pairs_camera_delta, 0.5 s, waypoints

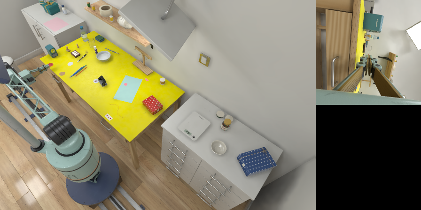R -1091 -378 1974, 68 -59 44, 2 -58 -81, 0. Base. Camera 1445, 1 -59 -81

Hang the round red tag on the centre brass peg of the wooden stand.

position x=+149 y=-36 z=-51 rotation rx=+18.5 ry=+3.3 rz=+16.1 | base forward=+0 left=+0 turn_left=+0.0
